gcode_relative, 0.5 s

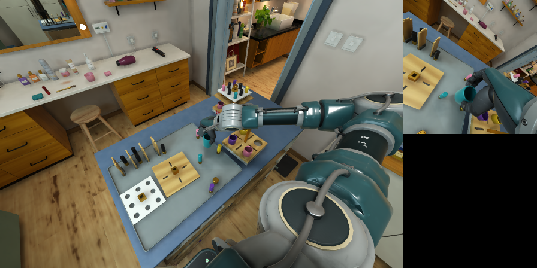R 462 -350 200, 0 0 -100, 99 -14 0, 37, tips 15 19 124, 24 71 125, 6 72 125, -11 43 56, -22 42 51. Base. Head -39 48. Camera 156 -56 717, 50 -42 -76, -63 -78 1

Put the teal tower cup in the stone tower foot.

G91 G1 X-8.4 Y-78.4 Z32.6 A-0.2 B-0.1 C-24.7 S21.8
M100 (thumb) -0.6 0.4 0.1
M100 (index) 0.4 0.0 0.1
M100 (middle) -0.2 -2.1 0.0
